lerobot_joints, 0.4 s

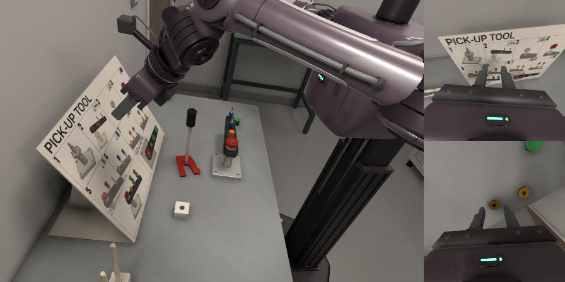R joints 103 46 -127 70 -67 17 -118, 560 -392 42, 0 0 -100, 79 -61 0, 42. L joints 115 41 -102 93 -62 -2 -56, 649 140 282, 57 -21 -79, -35 -94 0, 30. Torso joints 739. Base. Camera 569 608 584, -18 -77 -62, -98 11 14
{"right_j1.pos": 102.9, "right_j2.pos": 46.4, "right_j3.pos": -126.8, "right_j4.pos": 70.2, "right_j5.pos": -66.6, "right_j6.pos": 17.2, "right_j7.pos": -117.5, "right_grip.pos": 38, "left_j1.pos": 114.6, "left_j2.pos": 41.4, "left_j3.pos": -101.6, "left_j4.pos": 93.2, "left_j5.pos": -61.9, "left_j6.pos": -2.0, "left_j7.pos": -56.3, "left_grip.pos": 27, "t1.pos": 739.5, "forward.pos": 0.0, "left.pos": 0.0, "turn_left.pos": 0.0}

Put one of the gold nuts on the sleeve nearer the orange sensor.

{"right_j1.pos": 102.8, "right_j2.pos": 46.3, "right_j3.pos": -126.7, "right_j4.pos": 70.5, "right_j5.pos": -66.6, "right_j6.pos": 17.1, "right_j7.pos": -117.1, "right_grip.pos": 38, "left_j1.pos": 114.5, "left_j2.pos": 41.4, "left_j3.pos": -101.6, "left_j4.pos": 93.2, "left_j5.pos": -61.9, "left_j6.pos": -2.0, "left_j7.pos": -56.3, "left_grip.pos": 27, "t1.pos": 739.5, "forward.pos": -0.2, "left.pos": 0.0, "turn_left.pos": 0.0}
